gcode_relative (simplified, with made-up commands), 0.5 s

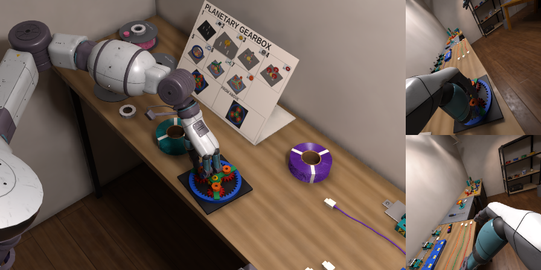R 647 -412 274, 77 14 -62, 16 -99 -2, 119, tips 21 -14 152, 30 130 154, 6 130 155. L 677 211 53, 2 0 -100, -35 94 0, 17, tips 22 -40 152, 33 -77 154, 9 -77 154. Base. Camera 318 -625 1143, 27 63 -72, 92 -39 0

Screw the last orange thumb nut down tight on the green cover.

T2 G91 G1 X1.3 Y-1.3 Z0.0 A0.4 B0.3 C-51.5 S1.7
